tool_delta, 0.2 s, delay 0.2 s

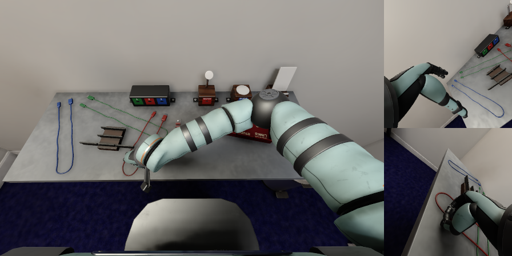R -184 517 150, 0 100 0, -94 0 33, 0, tips 15 33 90, 16 44 91, 5 37 59. L -449 188 180, 0 100 0, 0 0 -100, 81, tips 13 10 103, 18 -89 104, 3 -90 105. Base. Head 0 50. Camera 514, 0 86 51, 100 0 0

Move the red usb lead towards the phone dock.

R500499484500500500501t504524481i505478481m500500496 L500500500 B500500500
